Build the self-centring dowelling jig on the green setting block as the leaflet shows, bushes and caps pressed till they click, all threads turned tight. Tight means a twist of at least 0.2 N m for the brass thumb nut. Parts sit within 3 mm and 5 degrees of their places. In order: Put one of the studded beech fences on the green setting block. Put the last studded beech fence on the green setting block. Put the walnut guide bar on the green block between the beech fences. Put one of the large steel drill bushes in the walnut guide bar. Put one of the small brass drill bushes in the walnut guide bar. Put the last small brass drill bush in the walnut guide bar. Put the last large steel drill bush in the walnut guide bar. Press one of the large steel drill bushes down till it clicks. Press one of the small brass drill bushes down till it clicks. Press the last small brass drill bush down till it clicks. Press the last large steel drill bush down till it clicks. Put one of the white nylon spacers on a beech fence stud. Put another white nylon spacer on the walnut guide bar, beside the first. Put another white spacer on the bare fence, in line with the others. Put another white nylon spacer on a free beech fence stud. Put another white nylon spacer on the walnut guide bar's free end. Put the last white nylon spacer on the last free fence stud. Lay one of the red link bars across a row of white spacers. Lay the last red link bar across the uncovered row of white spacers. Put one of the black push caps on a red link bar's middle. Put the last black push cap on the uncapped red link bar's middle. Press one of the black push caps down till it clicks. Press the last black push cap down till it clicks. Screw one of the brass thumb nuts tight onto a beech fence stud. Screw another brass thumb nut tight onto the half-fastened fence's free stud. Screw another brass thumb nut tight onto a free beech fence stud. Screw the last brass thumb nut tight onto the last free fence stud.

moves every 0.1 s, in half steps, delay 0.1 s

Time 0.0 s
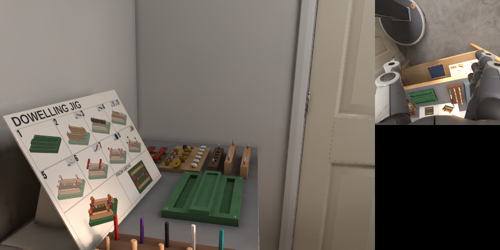C513 R617521356500600500450500413153t500408676i530590678m500590678r470590678e663412434

hold
B502500503
B506500512
B511500524
R500500500 B516501536
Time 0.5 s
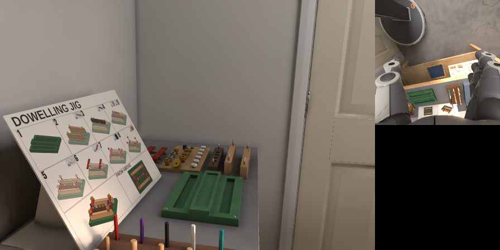C513 R618521355500600500452500412153t500408676i530590678m500590678r470590678e663412434

B521501547
B526501555
R500500500 B530502562
B532502569
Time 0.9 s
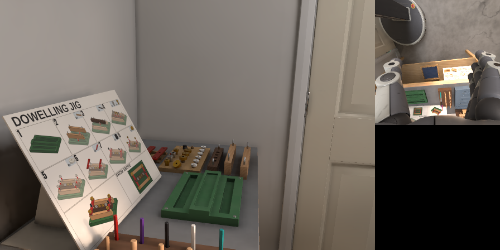C513 R624521349500600500466500406153t500408676i530590678m500590678r470590678e657412434

B534502572
B535502574
R500500500 B536503576
B535503574
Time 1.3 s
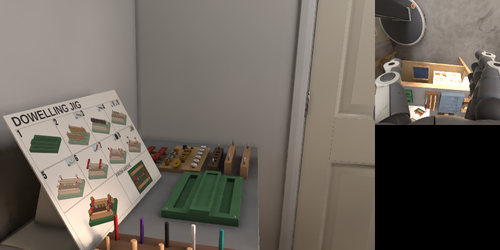C513 R634521342500600500488500401153t500408676i530590678m500590678r470590678e647412432

B533502569
B530502563
B527502558
B523501548
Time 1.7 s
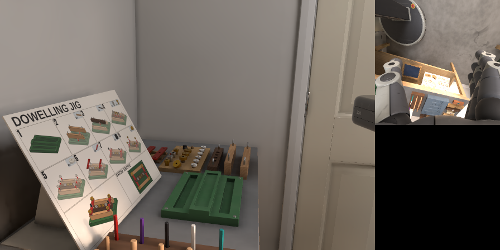C513 R645521338500600500510500400153t500408676i530590678m500590678r470590678e638412429

B518501538
R497498501 B513501528
B508501517
hold
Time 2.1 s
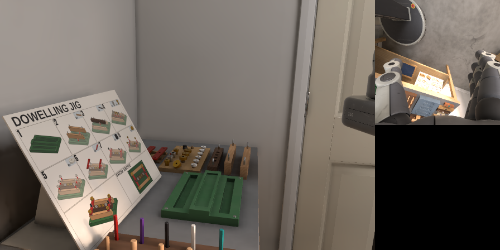C513 R651520337500600500520500402153t500408676i530590678m500590678r470590678e634412426

hold
R500500500
hold
hold
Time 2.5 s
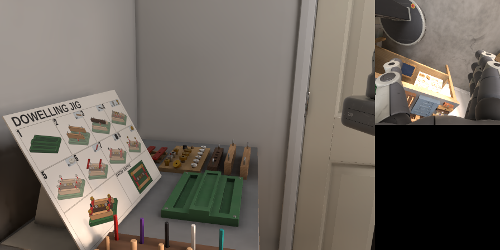C513 R651521337500600500520500402153t500408676i530590678m500590678r470590678e633412426

hold
B500500500
R500506500e500506500
R500522500e500522500
R500536500e500536500
R500544500e500542500
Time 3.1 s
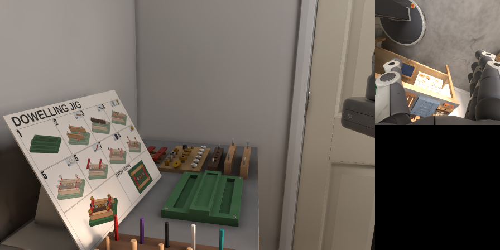C513 R651523337500600500520500402153t500408676i530590678m500590678r470590678e633414425

R500544500e500542500
R499536502e499540502
R500520500e499526504
hold
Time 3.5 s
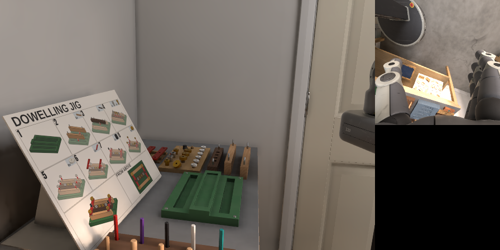C513 R651532337500600500520500402153t500408676i530590678m500590678r470590678e633423425

hold
R499500502
hold
hold
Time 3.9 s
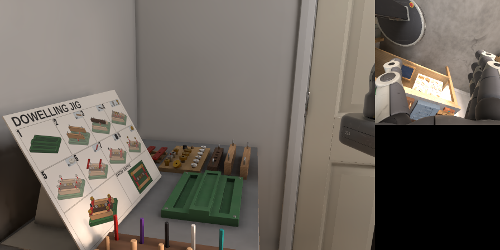C513 R651533337500600500521500402153t500408676i530590678m500590678r470590678e633424425

R486500504500502500500t500508500i500492500m500492500r500492500
R468502506500504500500t500512500i500488500m500488500r500488500
R442502509500508500500i500489500m500489500r500489500
R417500513500512500500t500509499i500490499m500490499r500490499
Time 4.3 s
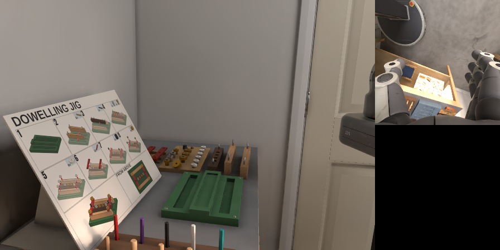C513 R646533337500600500518500402141t500417677i530580679m500580679r470580679e632424426

R403500517500516500500t500507499i500489499m500489499r500489499
R398500517500520500500t500507500i500489500m500489500r500489500
R397502521500522500500t500507500i500488500m500488500r500488500
R398502525500522500500t500507500i500488500m500488500r500488500
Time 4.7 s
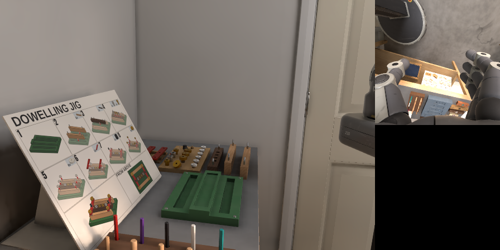C513 R624533341500600500505500400120t500425676i530568678m500568678r470568678e629423430

R398502530499524502500t500508500i500488500m500488500r500488500
R401504535499526502500t500508499i500488500m500488500r500488500
R405504541499526502500t500509499i500488500m500488500r500488500
R405504547499528502500t500510500i500488500m500488500r500488500
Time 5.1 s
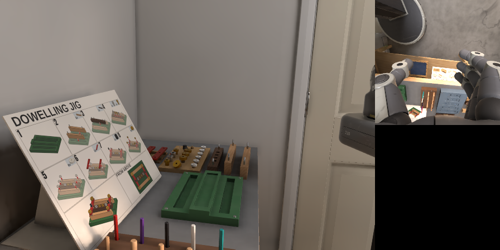C513 R602534348500600499486499401096t500434676i530553678m500553678r470553678e626422434

R407502552500530500500t500511500i500488500m500488500r500488500
R411502553500530500500t500511500i500488500m500488500r500488500
R414506558499530502500t500511500i500488500m500488500r500488500
R416506564499530502500t500511500i500489500m500489500r500489500
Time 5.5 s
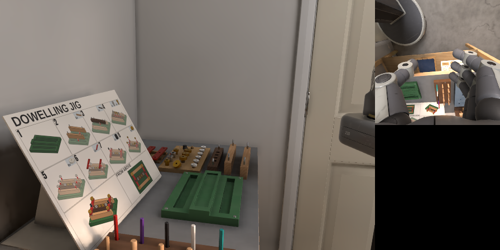C513 R579535361500600498461498408067t500447676i530537678m500537678r470537678e624422439

R421504567499532502500t500512500i500495500m500495500r500495500
R426506571501532503500t500512500i500496500m500496500r500496500
R429508575501532503500t500512500
R431508580500532500500t500512500
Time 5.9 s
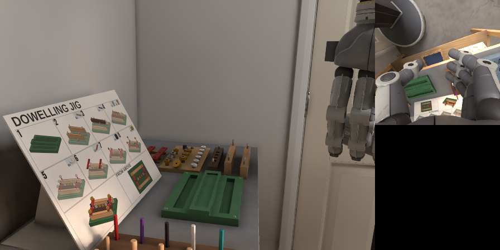C513 R564536375499600498442498418050t500458676i530531678m500531678r470531678e623421442

R435508583500534500500t500509498i500494499m500494499r500494499
R440508585501534503500t500503500i500499500m500499500r500499500
R445508589501532503500t500508498i500497499m500497499r500497499
R449508590499532502500t500501500i500502500m500502500r500502500
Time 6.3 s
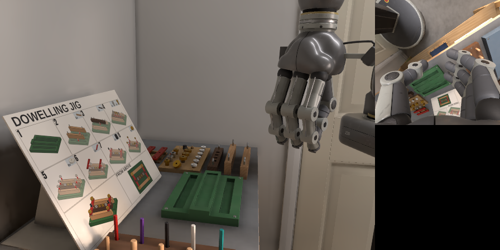C513 R550538394498600498423497436038t500467675i530527678m500527678r470527678e621421445

R454508594499532502500
R460510596502532501500t500498501
R465512598502532501500
R469512599501532503500
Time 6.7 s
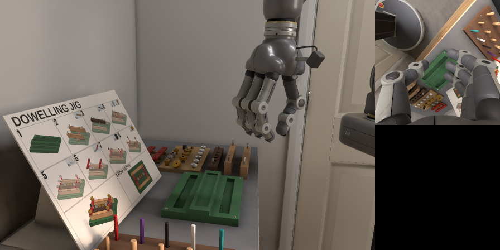C513 R540540415497600498410497457037t500468675i530529678m500529678r470529678e621421448

R475512601501530503500
R480512603502530501500
R487512602502530501500
R491514603501528503500
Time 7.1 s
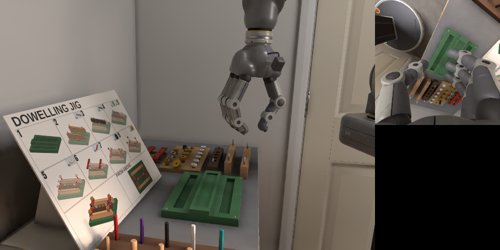C513 R534543440496600499402496483038t500468676i530529678m500529678r470529678e620421451

R497514603501526503500
R504514603502526501500
R508514603502524501500
R513516602500522500500
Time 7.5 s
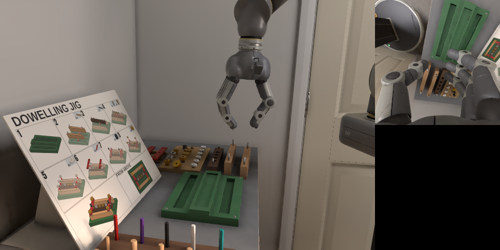C513 R535546461495600500400495500038t500468676i530529678m500529678r470529678e619421452

R520516600500522500500
R524516600502520501500
R526516594502516501500e485502499
R525514585502514501500e480504495
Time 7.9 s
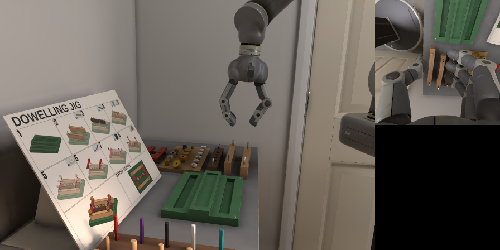C513 R539550483495600500401495516038t500468676i530529678m500529678r470529678e616421454

R518510562502510501500
R511506540503506499500
R504502518
hold
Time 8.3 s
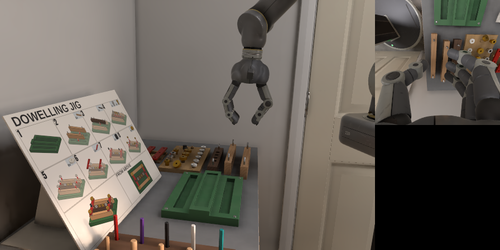C513 R543552496495600501403495523038t500468676i530529678m500529678r470529678e613422453

R501500498
hold
R499500502t500504500i500497500m500497500r500497500
R503500510t500505500i500496500m500496500r500496500
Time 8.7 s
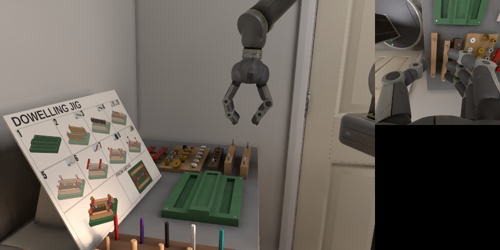C513 R543552496495600501403495523038t500468676i530529678m500529678r470529678e612422453

R508500520
R514502533t500501500i500500501m500500501r500500501
R514508539t500509497i500496499m500496499r500496499
R513528536t500503500i500498500m500498500r500498500
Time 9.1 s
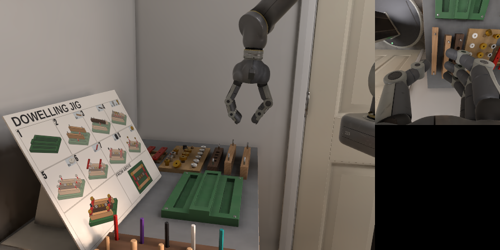C513 R545552501495600501403495523031t500472676i530526678m500526678r470526678e611422454

R510550527t500510498i500495499m500495499r500495499
R507570517t500499502i500499501m500499501r500499501
R506584513t500507498i500496499m500496499r500496499
R504584508t500496502i500501501m500501501r500501501
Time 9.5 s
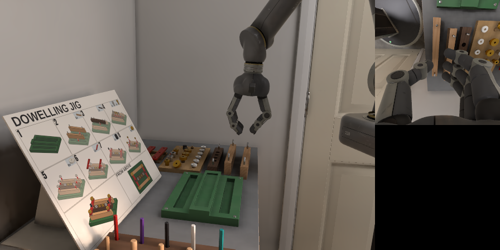C513 R547567507496600501403496523021t500478675i530522678m500522678r470522678e595427454

R502574505t500496501
R502554501
R503532499i500501500m500501500r500501500
R501514498t500499500
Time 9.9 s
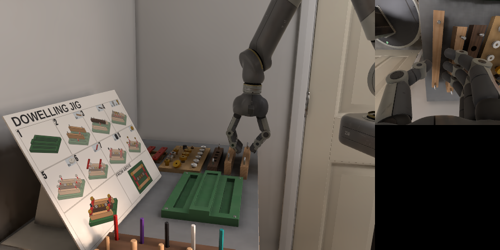C513 R547579507496600501403496523025t500475676i530523678m500523678r470523678e586432457

hold
hold
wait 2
R499506502
R499512502499502502500
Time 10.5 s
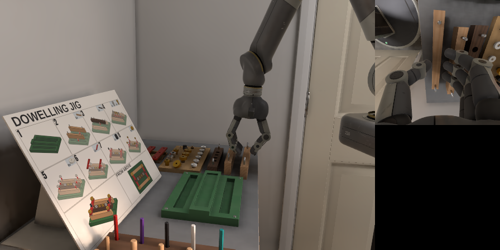C513 R547581507495600501403495523025t500475676i530523678m500523678r470523678e585432457

R500518500
R502520501
R500518500
R500514500
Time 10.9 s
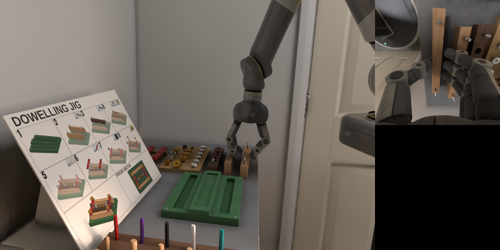C513 R547585507495600501403495524025t500475676i530523678m500523678r470523678e582434459

hold
R500502500
hold
hold
Rt500504500i500496500m500496500r500496500
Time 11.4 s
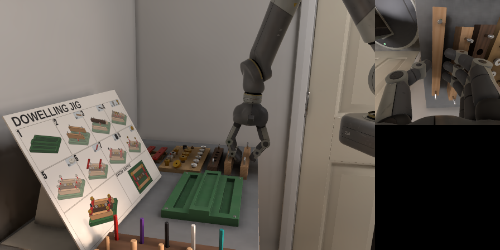C513 R547586507495600501403494523025t500475676i530523678m500523678r470523678e581435460

Rt500505500i500495500m500495500r500495500
Rt500505500i500495500m500495500r500495500
Rt500499500i500495500m500495500r500495500
Rt500504498i500498499m500498499r500498499
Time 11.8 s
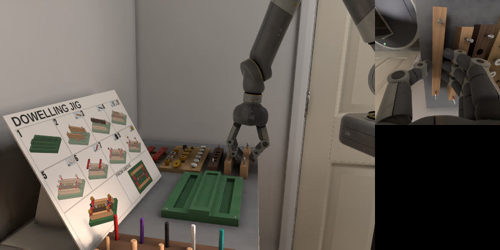C513 R547586507495600501403494523019t500477676i530519678m500519678r470520678e581435460

Rt500512495i500496498m500496498r500495498
Rt500520492i500493497m500493497r500493497
Rt500520492i500492497m500491497r500491497
R500498500i500491497
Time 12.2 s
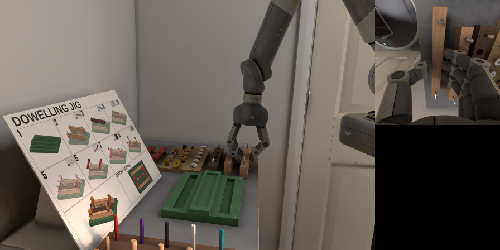C513 R547586507495600501403494523017t500479675i530519678m500519678r470519678e581435460

R500490500
R500480500
R499464497
R496448494
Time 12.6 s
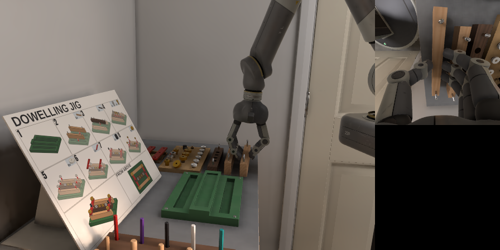C513 R547583507495600501403494524017t500479675i530519678m500519678r470519678e582434460

R489440488500498500500
R484440479
R473448469
R463460459e520492469
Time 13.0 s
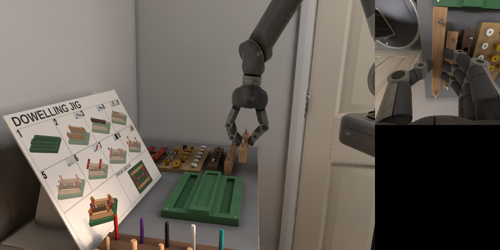C513 R544570504494600501403494523017t500479675i530519678m500519678r470519678e592429455

R453474447
R444486438
R438494429501498498500
R434498423
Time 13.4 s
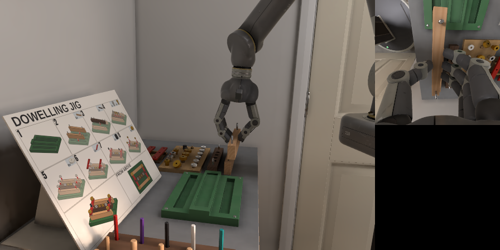C513 R533565492495600501403494523017t500479675i530519678m500519678r470519678e594428448

R431500420
R431500420499498502500
R431500420
R432500423
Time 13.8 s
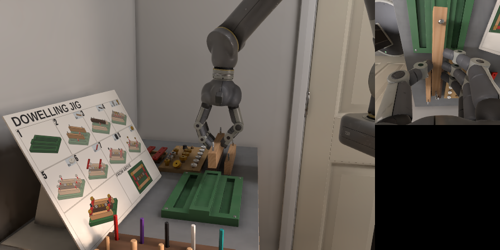C513 R518565474495600502402495521017t500479675i530519678m500519678r470519678e589431439

R432502423
R435506426499498502500
R444518436e465532462
R457528453
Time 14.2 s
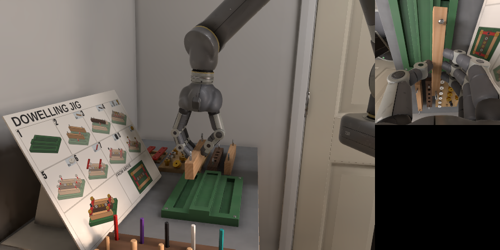C513 R503567457495600502402495520017t500479675i530519678m500519678r470519678e582437431

R476532472
R491526490
R498514499
hold
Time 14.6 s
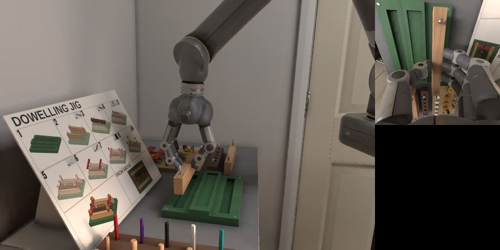C513 R498573452495600501402495520017t500479675i530519678m500519678r470519678e576442426

hold
hold
hold
R503516499502500507500
R505530498505500515500
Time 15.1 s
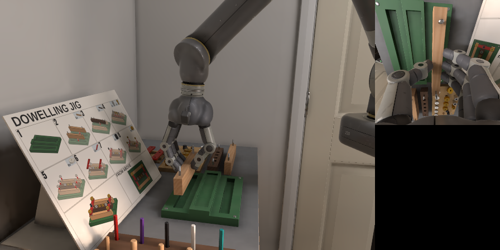C513 R498574452494600501402493520017t500479675i530519678m500519678r470519678e575443426

R507528498506500513500
R504520499504500508500
R502516501
R500512500
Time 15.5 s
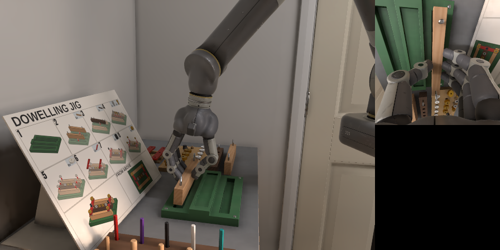C513 R499580451486599505403485520017t500479675i530519678m500519678r470519678e576443425

R501506496
R503502497
R500504500499500496500
R497510501496500492500
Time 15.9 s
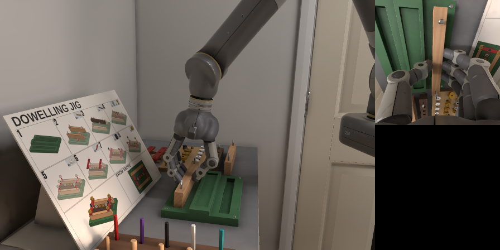C513 R499581451486599505403486520017t500479675i530519678m500519678r470519678e575443424

R497514503496500494500
R497512503495498496500
R499506502
hold
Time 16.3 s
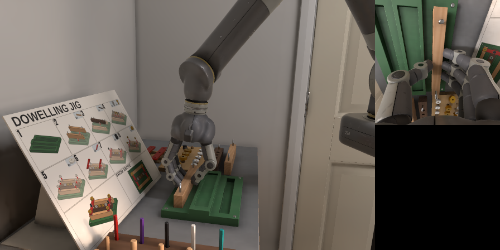C513 R499584451491600502402490520017t500479675i530519678m500519678r470519678e571446426

hold
R500500500t500513495i500493497m500493497r500492497
Rt500504499i500497499m500497499r500497499
Rt500499500i500501500m500501500r500501500
Rt500498500i500502500m500502500r500502500
